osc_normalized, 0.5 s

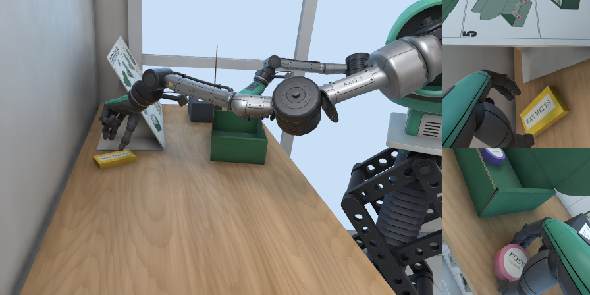R 523 -127 18, -1 0 -100, 41 91 -1, 53, tips 15 9 125, 23 76 126, 6 77 125, -10 40 66, -21 39 59. L 707 376 64, 19 37 -91, -90 44 0, 63, tips 15 -7 124, 24 -86 125, 6 -85 125, -10 -40 66, -21 -39 60. Base. Camera 105 1055 454, 37 -84 -41, -90 -43 8

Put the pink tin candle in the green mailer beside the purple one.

[0.001, 0.000, 0.118, 0.000, 0.000, 0.000, 0.25, 0.005, 0.045, -0.004, -0.004, -0.043, -0.005, 0.000, -0.035, -0.004, 0.001, -0.001, -0.027, 0.004, 0.000, -0.016, 0.000, 0.000, 0.000, 0.000, 0.000, 0.000, -0.32, 0.000, 0.000, 0.000, 0.000, 0.000, 0.000, 0.000, 0.000, 0.000, 0.000, 0.000, 0.000, 0.000, 0.000, 0.000, 0.000, 0.000, 0.000]
